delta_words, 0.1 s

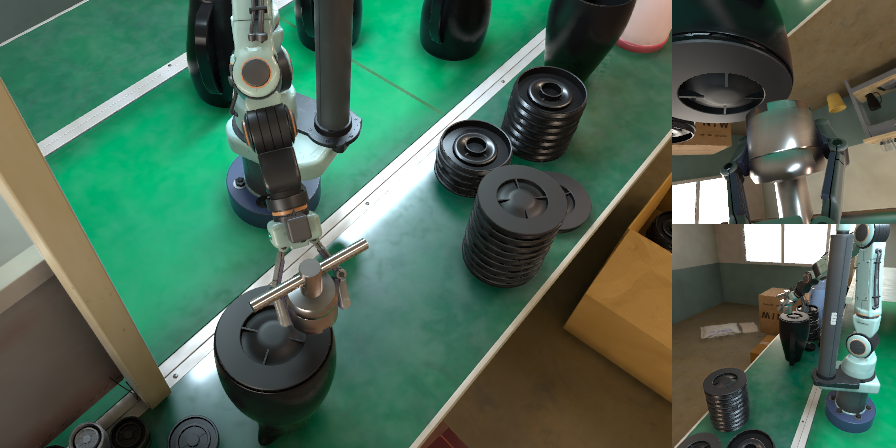R -21 624 341, 23 71 -67, 95 0 32, 56. Camera 915, 1 81 59, 100 -1 0

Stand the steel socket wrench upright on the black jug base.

R left 39 down 8 near 11 cw 2 tipleft 1 close 10
